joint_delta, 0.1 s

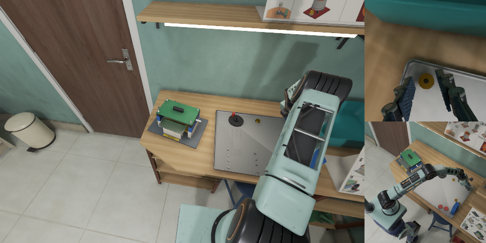R joints 25 67 -2 64 -33 28 63, 662 -400 44, 24 -44 -87, -88 -47 0, 39. Torso joints 405. Base. Camera -4 146 737, 63 9 -77, 14 -99 0

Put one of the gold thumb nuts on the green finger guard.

R505522501477501498495500 B500500500
